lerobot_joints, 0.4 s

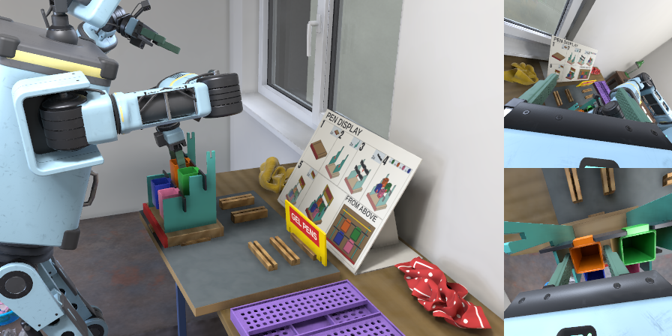R joints 112 2 -103 109 -102 80 109, 354 62 195, 21 1 -98, 1 -100 0, 56. L joints 40 69 17 138 -82 60 33, 391 250 505, 65 -69 -31, -57 -72 40, 110. Torso joints 474. Base. Camera -66 -1401 804, 38 85 -38, 92 -40 1
{"right_j1.pos": 111.7, "right_j2.pos": 1.8, "right_j3.pos": -103.2, "right_j4.pos": 109.4, "right_j5.pos": -101.9, "right_j6.pos": 79.7, "right_j7.pos": 109.2, "right_grip.pos": 51, "left_j1.pos": 39.8, "left_j2.pos": 69.1, "left_j3.pos": 16.6, "left_j4.pos": 138.2, "left_j5.pos": -82.2, "left_j6.pos": 59.7, "left_j7.pos": 33.3, "left_grip.pos": 100, "t1.pos": 473.8, "forward.pos": 0.0, "left.pos": 0.0, "turn_left.pos": 0.0}

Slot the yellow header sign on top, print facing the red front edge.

{"right_j1.pos": 113.5, "right_j2.pos": 2.4, "right_j3.pos": -101.0, "right_j4.pos": 109.9, "right_j5.pos": -99.4, "right_j6.pos": 81.1, "right_j7.pos": 108.5, "right_grip.pos": 58, "left_j1.pos": 39.8, "left_j2.pos": 69.1, "left_j3.pos": 16.6, "left_j4.pos": 138.3, "left_j5.pos": -82.2, "left_j6.pos": 59.7, "left_j7.pos": 33.3, "left_grip.pos": 100, "t1.pos": 473.8, "forward.pos": 0.0, "left.pos": 0.0, "turn_left.pos": 0.0}
